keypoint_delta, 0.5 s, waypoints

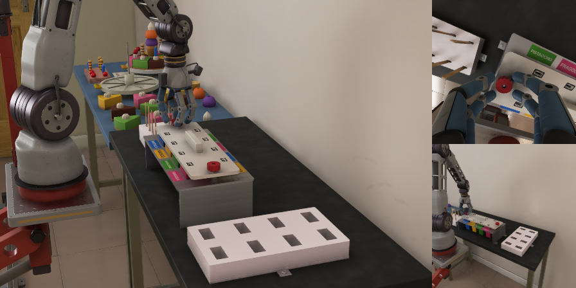R -115 556 1704, 0 100 0, 67 0 -74, 29, tips 18 -22 146, 18 22 147, -18 23 147, -18 -23 146. Camera 698, 0 35 94, 100 1 0

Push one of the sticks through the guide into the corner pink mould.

R470466535497500476506500525t500505500i500495500m500495500r500505500
